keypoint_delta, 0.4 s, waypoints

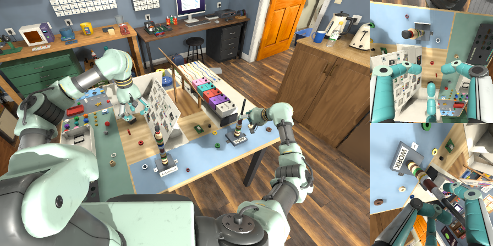R 293 664 689, -34 72 60, -36 -69 62, 51, tips 0 28 102, 31 18 147, -31 17 147. L -242 489 565, 0 100 0, -50 0 -86, 42, tips 0 29 132, 25 -15 133, -25 -15 132. Base. Camera 857, -4 70 71, 100 5 0

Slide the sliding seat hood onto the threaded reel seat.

R516494473501503496498497502t500500500i500500500m500500499 L411622520498500506500500495t500499499i500500500m500501500 B500500500
